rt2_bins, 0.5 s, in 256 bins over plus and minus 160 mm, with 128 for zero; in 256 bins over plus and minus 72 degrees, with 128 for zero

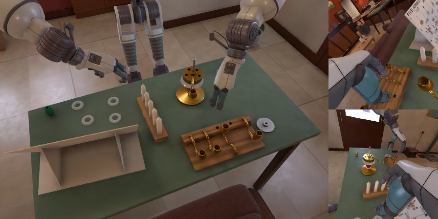R 535 -264 262, -28 17 -94, 49 87 1, 64, tips 22 16 153, 33 100 155, 9 100 154. L 747 106 223, -2 1 -100, -80 60 2, 44, tips 21 -26 153, 34 -90 155, 9 -90 155. Base. Camera 1267 -291 941, -58 20 -79, 32 95 0

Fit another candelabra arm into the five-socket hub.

0 128 128 128 128 128 128 119 128 128 128 128 128 128 128 128 128 164 152 71 127 128 119 160 128 128 128 128 128 128 128 128 128 128 128 128
